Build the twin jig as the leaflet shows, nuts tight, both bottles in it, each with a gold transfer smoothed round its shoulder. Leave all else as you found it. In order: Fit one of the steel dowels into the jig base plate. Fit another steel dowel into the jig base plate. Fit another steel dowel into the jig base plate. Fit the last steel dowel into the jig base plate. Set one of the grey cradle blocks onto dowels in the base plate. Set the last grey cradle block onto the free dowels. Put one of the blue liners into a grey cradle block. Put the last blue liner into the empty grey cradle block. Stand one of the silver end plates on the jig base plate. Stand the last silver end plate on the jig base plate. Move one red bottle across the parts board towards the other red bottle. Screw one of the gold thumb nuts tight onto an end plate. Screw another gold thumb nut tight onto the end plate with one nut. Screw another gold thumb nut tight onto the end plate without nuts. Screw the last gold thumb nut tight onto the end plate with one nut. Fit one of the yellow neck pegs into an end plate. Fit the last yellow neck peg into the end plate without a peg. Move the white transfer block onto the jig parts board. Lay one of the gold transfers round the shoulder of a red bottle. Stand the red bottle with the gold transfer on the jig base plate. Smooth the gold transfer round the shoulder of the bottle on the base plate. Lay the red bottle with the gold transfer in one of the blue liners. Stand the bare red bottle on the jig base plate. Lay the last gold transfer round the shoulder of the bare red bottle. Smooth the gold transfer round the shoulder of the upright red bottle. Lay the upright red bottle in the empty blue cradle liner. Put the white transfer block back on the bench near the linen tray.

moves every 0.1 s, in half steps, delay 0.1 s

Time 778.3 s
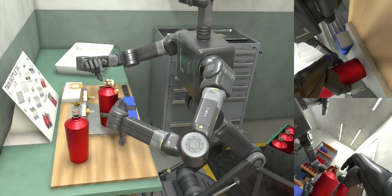C527 R456634555542540419519409464008t515531625i516563626m506544575r490540566l479539560e485644652 L467667534433534566429498430071t516491624i522406626m505405625r488405622l472398604e548652451

hold
hold
R510498497499508497500
R516498491498516493500e523524519
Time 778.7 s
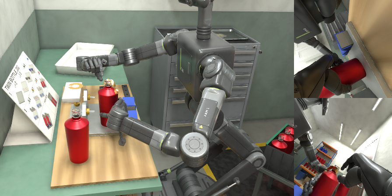C527 R457634555541540418518408464008t515531625i516563626m506544575r490540566l479539560e485645653 L467667534433534566429498430071t516491624i522406626m505405625r488405622l472398604e548652451

R523496489495522492500e535540521
R528496487493524491500e541550521
R528498487493524489500e543552518
R524498487493524489500e541546511
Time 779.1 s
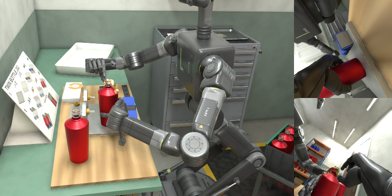C527 R461633551529534411505406466008t515531625i516563626m506544575r490540566l479539560e493654657 L467667534433534566429498430071t516491624i522406626m505405625r488405622l472398604e548652451

R517496487494518494500e531536503
R514498486497510497500e519526494
R509500486e509518488
R507498488e503512486
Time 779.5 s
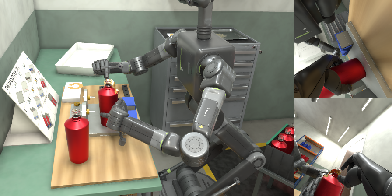C527 R464633548522531408499405468008t515531625i516563626m506544575r490540566l479539560e498660657 L467667534433534566429498430071t516491624i522406626m505405625r488405622l472398604e548652451

R507500488500500500500e502512484
R507498488e504512484
R504498489e504512484
R503498491e503510486
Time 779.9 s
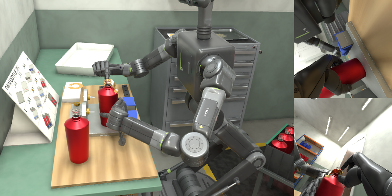C527 R464633546522531408499405468008t515531625i516563626m506544575r490540566l479539560e498663653 L467667534433534566429498430071t516491624i522406626m505405625r488405622l472398604e548651451

R504500495e504510489
Re503510491
hold
hold
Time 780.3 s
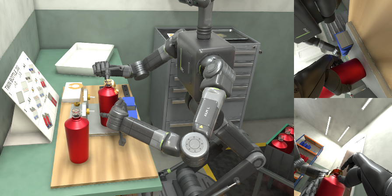C527 R465633545522531408499405468008t515531625i515563626m506544575r490540566l479539560e499665652 L467667534433534566429498430071t516491624i522406626m505405625r488405622l472398604e548652451

hold
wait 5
Ri499500499 Lt503445481i498531498m500523497r501509500
hold
hold
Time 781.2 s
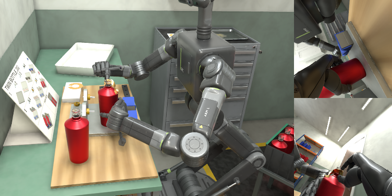C527 R465633545522531408499405468008t515530625i515563625m506544575r490540566l479539560e499664652 L467667534433534566429498430071t516492625i521406626m504405625r488405621l472398604e548652451

hold
R502498501i500500501
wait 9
Lt501445480
hold
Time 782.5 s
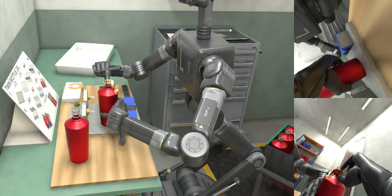C527 R465633545522531408499405468008t515530625i515563626m506543574r490540566l479539560e499664651 L467667534433534566429498430071t516491625i521406626m504405625r488405621l472398604e548652451

hold
hold
hold
Ri500501500
hold
hold
Ri499501500
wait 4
Ri499501500
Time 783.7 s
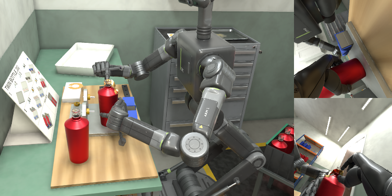C527 R465633545522531408499405468008t515530625i515563625m506544575r490540566l479539560e499664652 L467667534433534566429498430071t516492624i521406626m504405625r488405621l472398604e548652451

hold
hold
Ri499502500
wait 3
Ri500499500
hold
R502498501
Ri500499500
hold
Lt501445481i500531499r500509500
hold
Ri500498500
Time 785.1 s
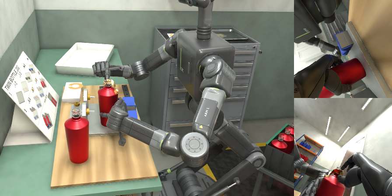C527 R465633545522531408499405468008t515530625i515564626m506544574r490540566l479539560e499664651 L467667534433534566429498430071t516492625i521406626m504405625r488405621l472398604e548652451

R502500501498502499500
R504500499496502499500e512516490
R506502500494502500500i500498499e519524483
R506504500492504499500e521526484
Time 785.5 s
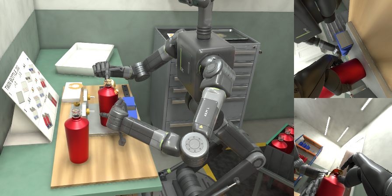C527 R465633545521528407498404471008t515530625i515564626m506543574r490540566l479539560e501667650 L467667534433534566429498430071t515492625i521406626m504405625r488405621l472398604e548652451

R504504499492504497500
R504500499494502498500
Ri500501500
hold
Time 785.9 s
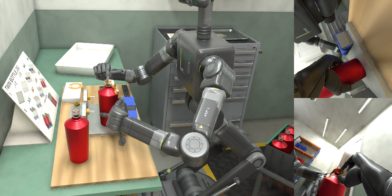C527 R465634544520524405496403474007t515531624i516562625m506543574r490540566l479539560e504670648 L467667534433534566429498430071t515492625i521406626m504405625r488405621l472398604e548652451

Rt500499500
Ri500502501
Rt500501500i500501501
Rt500505500i500497500
Ri500495500
Rt500505500i500495500
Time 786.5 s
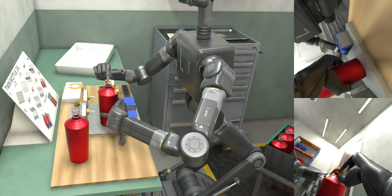C527 R465634544520524405496403474002t515534624i516560625m506543574r490540566l479539560e504670648 L467667534433534566429498430071t515492625i521406626m504405625r488405621l472398604e548652451

Rt500502500
Rt501509497i502491497m500500499r500500499l500500499
Rt502520492i504481492m500500497r500500497l500500497
Rt503527488i505475487
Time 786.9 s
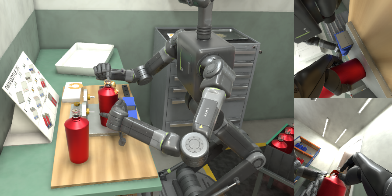C527 R465634544520524405496403474000t516540623i518553624m506544573r491540564l479539558e504670648 L467667534433534566429498430071t515492625i522406626m505405625r488405621l472398604e548652451

Rm500500497r500500497l501500497
Rt504523489m500500497r500500497l501501497
Rt505523489m500500497 Lt503445480r500510501
Ri504480489m500500497r499500497l500500498
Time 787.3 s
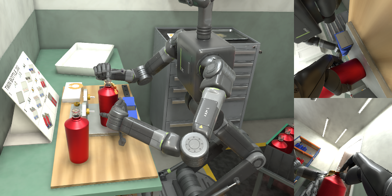C527 R465634544520524405496403474000t512542623i517551623m506544569r491540561l479540555e504670648 L467667534433534566429498430071t515491625i522406626m505405625r488405621l472398604e548652451

Rt506522490i504480490m500500497l500500498
Rt506520491i504482491m500500497r500501497l500500498
Rm500500497r500501498l500501498
Rt505518492i503484492m500500497r500501498
